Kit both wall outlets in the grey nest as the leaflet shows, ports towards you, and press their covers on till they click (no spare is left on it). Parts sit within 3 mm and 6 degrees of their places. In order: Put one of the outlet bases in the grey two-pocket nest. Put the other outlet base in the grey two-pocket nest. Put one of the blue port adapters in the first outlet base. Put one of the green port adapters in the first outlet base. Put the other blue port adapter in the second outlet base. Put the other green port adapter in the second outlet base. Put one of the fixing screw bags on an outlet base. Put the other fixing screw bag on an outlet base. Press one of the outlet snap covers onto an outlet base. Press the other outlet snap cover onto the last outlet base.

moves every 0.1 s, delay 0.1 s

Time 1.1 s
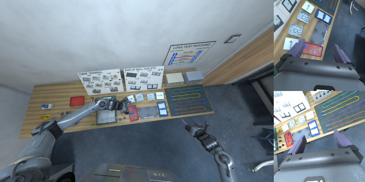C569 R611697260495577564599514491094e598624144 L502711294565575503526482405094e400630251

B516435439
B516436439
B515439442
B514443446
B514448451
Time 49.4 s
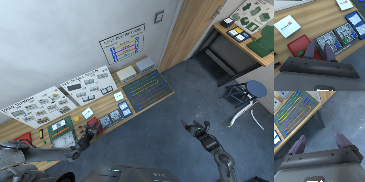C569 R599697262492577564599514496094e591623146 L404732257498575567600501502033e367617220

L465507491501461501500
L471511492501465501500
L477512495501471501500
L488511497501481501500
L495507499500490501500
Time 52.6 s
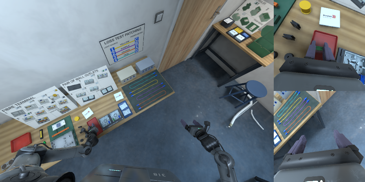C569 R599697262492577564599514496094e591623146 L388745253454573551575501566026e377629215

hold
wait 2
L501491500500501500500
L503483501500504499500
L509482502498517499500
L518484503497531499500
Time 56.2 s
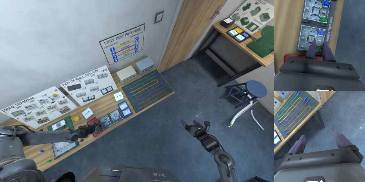C569 R599697263492577564599514496094e591623146 L421740255542587526552501414026e366608236

L500502500501500499500
L500501500501500498500
L500502500502500497500
L499502501503500495500
L499502500504500494500
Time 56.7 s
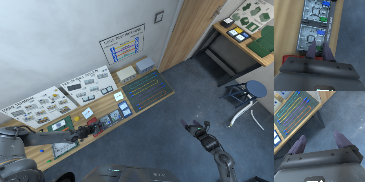C569 R599697262492577564599514496094e591623146 L421741255546584529552501414026e366610235

L499502500504500493500
L499503499505500492500
hold
L500501499501500498500
hold
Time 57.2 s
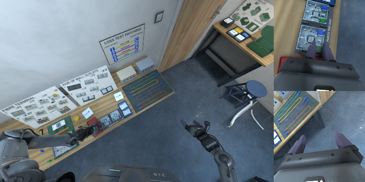C569 R599697262492577564599513496094e591623146 L421742254554577534552501414026e368614233

hold
L500500500500500500510
L500500500500500500507
hold
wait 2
L500495500
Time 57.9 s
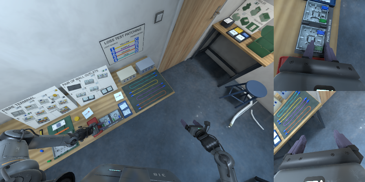C569 R599697262492577564599514496094e591623146 L421742254554577534551501414036e368614233

L501487501500500500526
L512482508
L530481518500502499500
L544485526501503499500
L549490530501503499500
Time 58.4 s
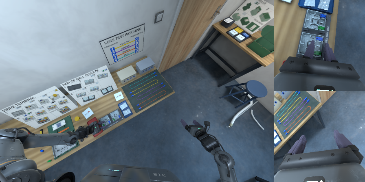C569 R599697262492577564599514496094e591623146 L429735260555576533550501413045e367610236

L550494530500503498500
L550497531500503498500
L550500531500503498500e525514525
L550503530500503498500e529515526
L547506528501503498500
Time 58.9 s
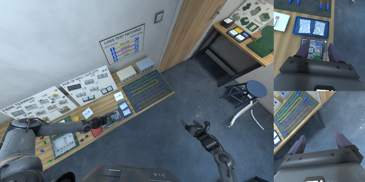C569 R599697262492577564599513496094e591623146 L457733277560574530545500411062e379617249

L541509524501503499500
L528510517500502499500
L515509510
L505507503
hold
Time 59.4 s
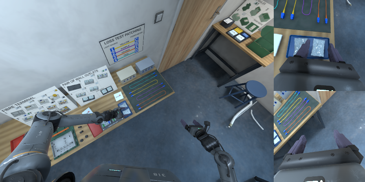C569 R599697262492577564599513496094e591623146 L473738286562573528542500409062e390624254

hold
hold
hold
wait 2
L502506501
L505513502500499500500
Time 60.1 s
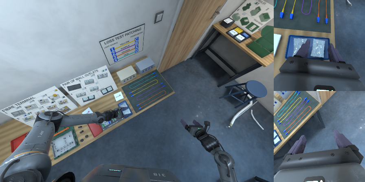C569 R598697262492577564599514496094e591623146 L473739287562573529542500409062e391624254

L506515502500498500500
L504515501
L501513501
L500510500
hold
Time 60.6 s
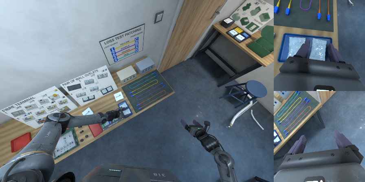C569 R599697262492577564599513496094e591623146 L475746287562573530543500410062e397630253

hold
L499502499500500500483
hold
hold
hold
hold
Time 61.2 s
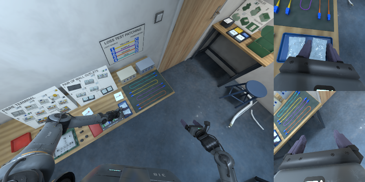C569 R599697263492577564599514496094e591623146 L475746287562572530543500410045e397630252

L500502499500500501497
hold
hold
hold
hold
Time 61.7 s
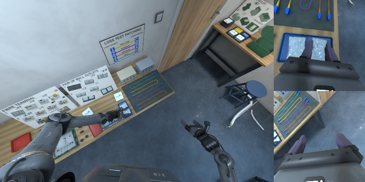C569 R599697263492577564599514496094e591623146 L475746287562573530543500410042e397630252

L500499499
L500496499500500500503
L500489500
L500483501
L499484501
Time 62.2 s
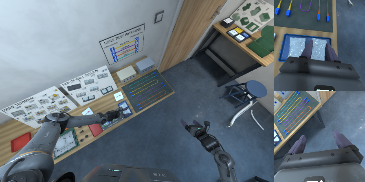C569 R599697262492577564599514496094e591623146 L475742287562573530544500410045e393627253

L500488499500500500497
L500493499
hold
L500500501500500500509
hold
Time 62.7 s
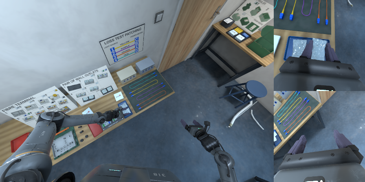C569 R599697262492577564599514496094e591623146 L475738287562573530544500410042e391625254

hold
hold
hold
hold
hold
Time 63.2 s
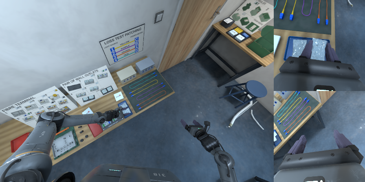C569 R599697262492577564599514496094e591623146 L475738287562573530544500410044e391625254

hold
hold
L494496498500496500500
L488492496500491500500
L482493494500480500500
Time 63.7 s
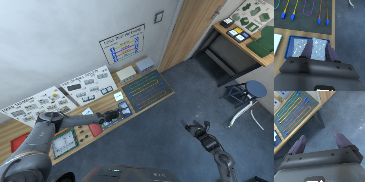C569 R599697262492577564599514496094e591623146 L472737286560573534549500413044e388624252

L479495495500468500500
L477497493500462500500
L476497494500459500500e503517472
L476498495500458500500e510520475
L477499494501458500500
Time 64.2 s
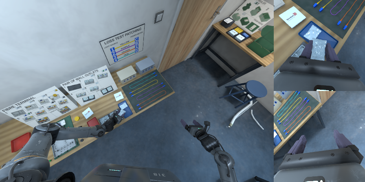C569 R599697263492577564599514496094e591623146 L460735284524573564593500464044e387632237

L476499492501459500500
L476499492500459500500
L475500493500458501500
L476500491500458501500
L477500490501458501500
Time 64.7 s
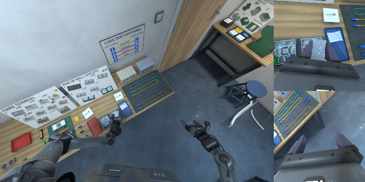C569 R599697262492577564599513496094e591623146 L446734279473573562592500540044e401643227

L476501490501458501500
L477501490500458500500e536510506
L478501489500458500500e528503519
L478501491500458501500e519499523
L478501490500458501500e509498516
